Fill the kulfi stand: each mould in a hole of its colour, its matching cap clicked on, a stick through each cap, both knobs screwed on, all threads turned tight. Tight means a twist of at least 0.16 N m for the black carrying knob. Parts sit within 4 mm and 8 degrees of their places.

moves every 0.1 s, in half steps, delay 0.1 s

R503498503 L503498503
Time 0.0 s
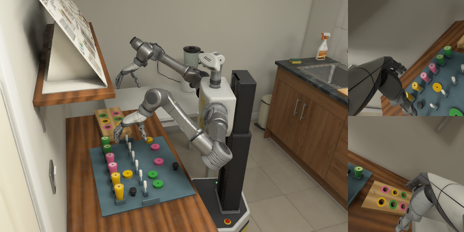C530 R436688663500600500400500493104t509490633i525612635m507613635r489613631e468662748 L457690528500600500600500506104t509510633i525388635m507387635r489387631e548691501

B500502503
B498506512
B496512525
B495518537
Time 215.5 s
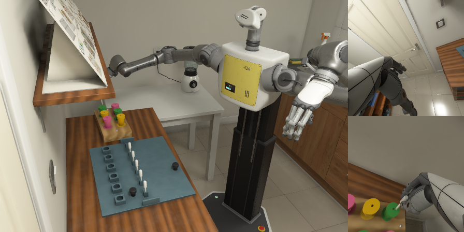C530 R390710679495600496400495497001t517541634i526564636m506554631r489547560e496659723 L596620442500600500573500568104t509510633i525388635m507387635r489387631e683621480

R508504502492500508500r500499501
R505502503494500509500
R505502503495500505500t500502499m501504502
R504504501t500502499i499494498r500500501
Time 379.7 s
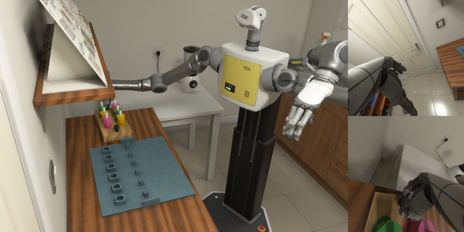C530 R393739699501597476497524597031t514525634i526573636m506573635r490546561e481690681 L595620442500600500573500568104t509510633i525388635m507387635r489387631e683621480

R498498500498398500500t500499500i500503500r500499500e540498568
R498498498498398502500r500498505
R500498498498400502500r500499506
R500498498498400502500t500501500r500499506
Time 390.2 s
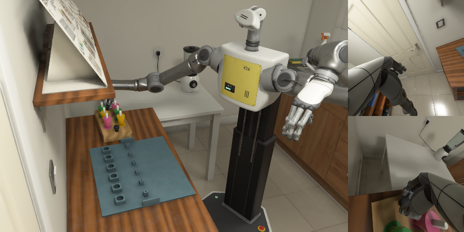C530 R392740699490597479539523589025t515529634i527569635m507572635r489546560e476687676 L595620443500600500573500568104t509510633i525388635m507387635r489387631e683621480

Rt501514497i498495499m500492498
Rt500501500i500499500m500499500
R506498501498496500500t500499500i500501500m500501500
R504498499498484500500
R502498498498468500500t500500499i500501500m500501500
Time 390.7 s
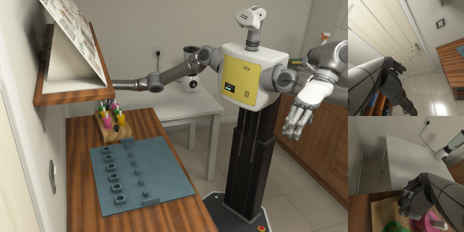C530 R393740699491597478536524590029t515526634i527570635m507573635r489546560e476687676 L595620442500600500573500568104t509510633i525388635m507387635r489387631e683621480

R502498500498448500500i500501500m500501500
R500498502500442500500t501508499i498496499m499496499r500497510
R500498502500454500500t501517497i497491498m499492498r500498508
R502498500498472500500t502525493i497487496m499488496r500500503
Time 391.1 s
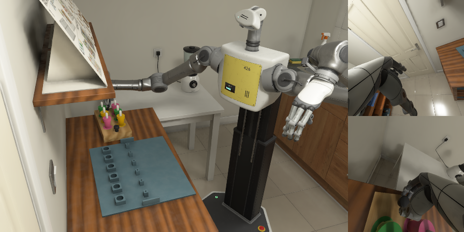C530 R393739699500597477502523597028t515527634i526571635m507573635r489544565e481690682 L596620442500600500573500568104t509510633i525388635m507387635r489387631e683621480

Rt503528491i498485495m500488495r500500497
R504500501500498502500t502527491i498484495r500500497
Rt502527491r500501497
R504498501500504500500t502527491i498485496r500501497
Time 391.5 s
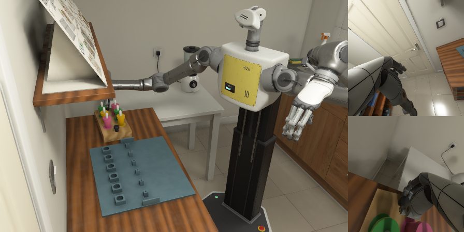C530 R393739699501597477494523597025t515529634i526571635m507571634r489544564e483691684 L595620442500600500573500568104t509510633i525388635m507387635r489387631e683621480

R504498501498510500500t502527491
R504498501498522500500t502527491r500501498
R504498501500534500500t502527491r500501498
R504498501500540500500t502527491m499489496
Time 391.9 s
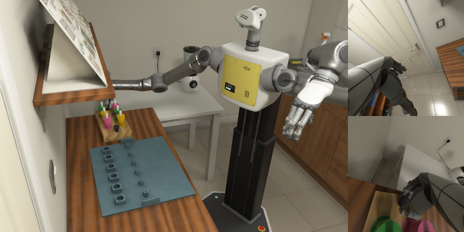C530 R393739699499597476506524597025t515529634i527570635m507571634r489546561e481690682 L595620442500600500573500568104t509510633i525388635m507387635r489387631e683621480

R504498501500542500500t502528491r500501499e477482474
R502498500500540500500t502528491i496487496
R504500501500532500500t502527490
R506498499500522500500t502528490
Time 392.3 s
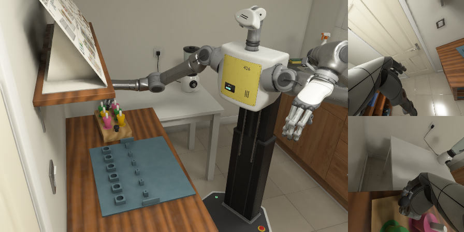C530 R392739699492597478533524591025t515529634i527568635m507572634r489547560e477687677 L595620442500600500573500568104t509510633i525388635m507387635r489387631e683621480

Rt501528490i497489496
Rt501528491
Rt501527491
Rt501527490
Rt500516496i498494498m500493498
R506498499t500502500i500499500m500499500
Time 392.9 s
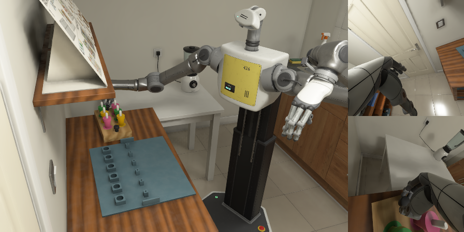C530 R392739699490597479538523589025t515529634i527568635m507572634r489547560e476686676 L595620443500600500573500568104t509510633i525388635m507387635r489387631e683621480

R506496499498502500500t500499500i500501500m500501500
hold
Rt500500499i499501500m500501500
Rm500501500
Rt499497500i500504500m500504500
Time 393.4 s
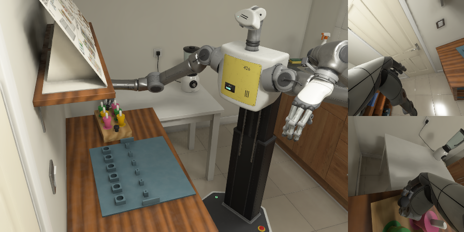C530 R393739699490597478539524589030t515526634i527571636m507574635r489547560e476686676 L595620442500600500573500568104t509510633i525388635m507387635r489387631e683621480

Rt499496500i499508499m500505500r500498505
R502492500i499508499r500497507
R502480500t500499500i499504500m500501501r500498508
R502458500t500498500i500503501m500502501r500499506
R503432503t499495500i500505500m500506500r500499504
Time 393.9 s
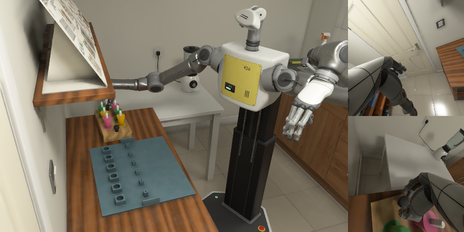C530 R393738698490597478539524589040t514523634i526579635m507578635r489544567e476686676 L595620442500600500573500568104t509510633i525388635m507387635r489387631e683621480

R504420501500498500500t499492500i500508500m500509500
R502424498502492500500t498490500i500510500m500511500r500500501
R503438495504484501500t498490500i500510500m500510500r500500501
R506458493505476503500
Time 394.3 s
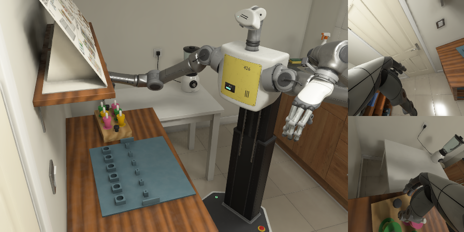C530 R393723698490597479537523590055t513515634i526587635m507587635r489543571e475684678 L596620442500600500573500568104t509510633i525388635m507387635r489387631e683621480

R506476491505470503500
R506482491505466503500e520510529
R506482491505464505500
R506482491507464506500
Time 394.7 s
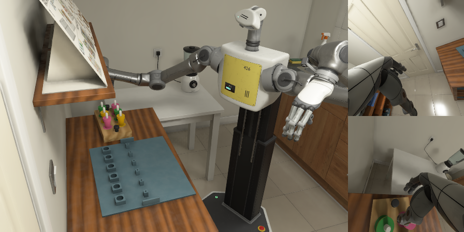C530 R393716697492598482516520597069t512509634i526593635m507594635r489543571e479686684 L595620442500600500573500568104t509510633i525388635m507387635r489387631e683621480

R506482489507464504500
R506482491505466503500
R506482491505466503500
R506482491505464503500
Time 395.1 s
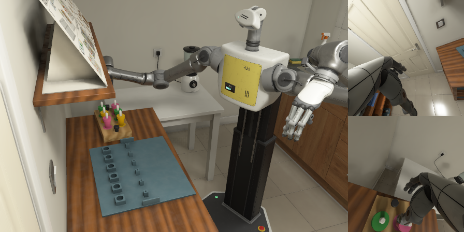C530 R394712694493599485489514598069t512509634i526593635m507594635r489543571e483688690 L596620442500600500573500568104t509510633i525388635m507387635r489387631e683621480

R506482491505464503500
R506482491505466503500
R504482491505466503500e518492531
R506482491503464503500
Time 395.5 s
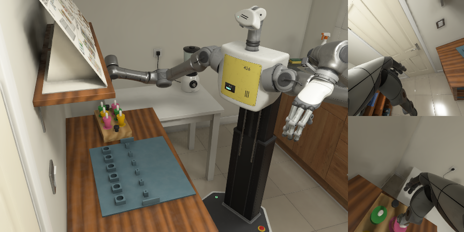C530 R395709692495599489463509593069t512509634i526593635m507594635r489543571e488688696 L596620442500600500573500568104t509510633i525388635m507387635r489387631e683621480

R506482491503464503500
R506482491503464503500
R506480493506466501500
R506482491506466501500
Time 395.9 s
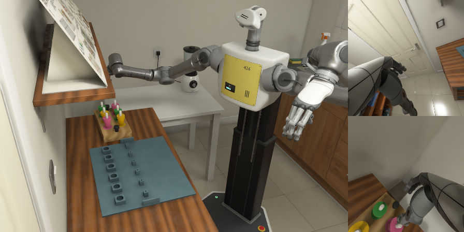C530 R396705690496600492437504577069t512509634i526593635m507594635r489543571e493685704 L596620442500600500573500568104t509510633i525388635m507387635r489387631e683621480

R506482491504464501500
R506482491504464501500
R506480491504464501500
R506482491504464501500e510480527
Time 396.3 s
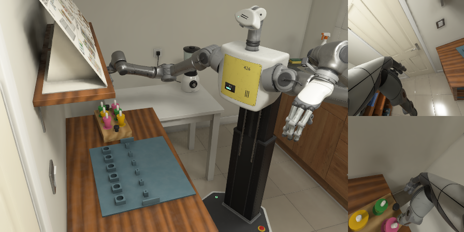C530 R397701688498600495419501558069t512509634i526593635m507594635r489543571e495683709 L596620442500600500573500568104t509510633i525388635m507387635r489387631e683621480

R506482491504464501500
R506480491504466499500
R506482493502466498500
R504484493502468498500
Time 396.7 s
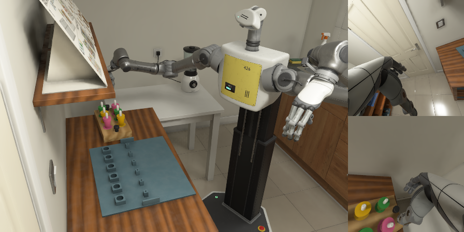C530 R398698686499600499407499537069t512509634i526593635m507594635r489543571e497679713 L596620442500600500573500568104t509510633i525388635m507387635r489387631e683621480

R504486493502474500500
R503490495500482500500
R504494499500490498500
hold
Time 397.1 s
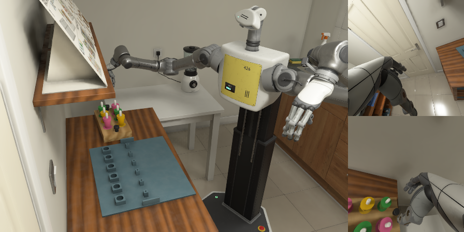C530 R398695684500600500402500518069t512509634i526593635m507594635r489543571e498677716 L596620442500600500573500568104t509510633i525388635m507387635r489387631e683621480

hold
hold
hold
hold
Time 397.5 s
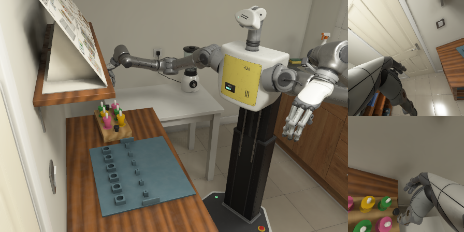C530 R398695684500600500401500517069t512509634i526593635m507594635r489543571e498676716 L596620442500600500573500568104t509510633i525388635m507387635r489387631e683621480

hold
hold
hold
hold
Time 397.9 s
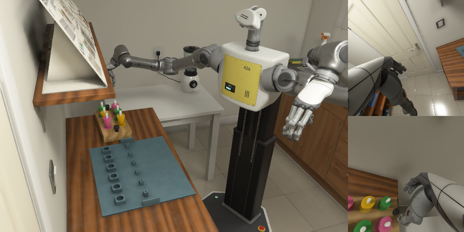C530 R398695684500600500401500517069t512509634i526593635m507594635r489543571e498676716 L596620442500600500573500568104t509510633i525388635m507387635r489387631e683621480

done
